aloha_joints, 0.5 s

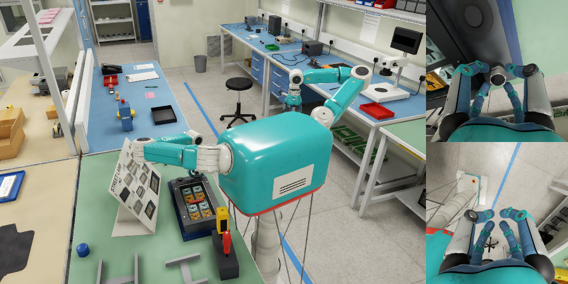R joints 116 99 -99 134 -66 85 -3, 301 -341 310, 0 0 -100, -56 -83 0, 17, tips 0 -15 123, 16 0 123, 0 15 123, -15 0 123. L joints 68 52 -80 114 -104 77 92, 382 187 74, -1 -1 -100, 97 25 -1, 40, tips 0 26 123, 26 0 123, 0 -27 123, -27 0 123. Torso joints 527. Base. Camera -822 681 1071, 76 -38 -53, -46 -89 -3
[1.186, 0.906, -1.403, 1.997, -1.812, 1.349, 1.603, 0.32, 0.000, 0.026, 0.123, 0.026, 0.000, 0.123, 0.000, -0.027, 0.123, -0.027, 0.000, 0.123, 2.019, 1.727, -1.736, 2.343, -1.152, 1.480, -0.046, 0.13, 0.000, -0.015, 0.123, 0.016, 0.000, 0.123, 0.000, 0.015, 0.123, -0.015, 0.000, 0.123, 0.527, 0.000, 0.000, 0.000]

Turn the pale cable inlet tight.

[1.184, 0.907, -1.402, 1.998, -1.813, 1.349, 1.716, 0.18, 0.000, 0.014, 0.123, 0.015, 0.000, 0.123, 0.000, -0.015, 0.123, -0.015, 0.000, 0.123, 2.019, 1.727, -1.736, 2.343, -1.152, 1.480, -0.047, 0.13, 0.000, -0.015, 0.123, 0.015, 0.000, 0.123, 0.000, 0.015, 0.123, -0.015, 0.000, 0.123, 0.527, 0.000, 0.000, 0.000]
